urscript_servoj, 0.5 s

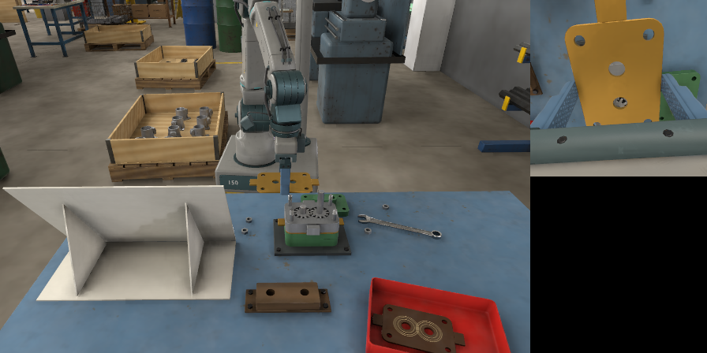R joints -9 10 10 112 -3 58 104, 462 123 174, 1 -1 -100, -100 -10 -1, 92. Torso joints 451. Base. Camera 1234 164 635, -86 -10 -51, -11 99 -1
servoj([-0.1513, 0.1727, 0.1677, 1.9523, -0.0464, 1.0157, 1.8132])
rq_move(43)
set_torso([0.451])
set_base([0.000, 0.000, 0.0000])

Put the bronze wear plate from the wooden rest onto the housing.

servoj([-0.2659, 0.2593, 0.2136, 1.8640, -0.0770, 1.0228, 1.9762])
rq_move(66)
set_base([0.000, 0.000, -0.0001])
